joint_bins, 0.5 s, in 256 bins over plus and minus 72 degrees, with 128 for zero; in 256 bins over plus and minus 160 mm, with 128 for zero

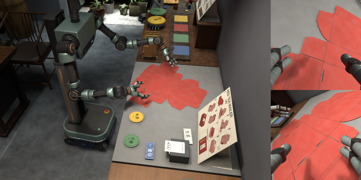R joints 7 18 101 68 -58 67, 595 -171 895, 63 68 -37, 53 -73 -43, 89, tips 0 -54 146, 12 52 147, -12 52 147. L joints 41 4 66 26 -67 87, 761 192 890, 63 -33 -70, -12 -93 33, 90, tips 0 54 145, 12 -52 147, -12 -52 147. Torso joints 667. Base. Camera 836 -1452 2054, -18 72 -67, 97 23 -1

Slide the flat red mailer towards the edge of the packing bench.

138 121 103 131 132 110 181 128 128 128 128 128 128 128 128 128 144 125 85 138 156 110 182 128 128 128 128 128 128 128 128 128 128 128 128 128
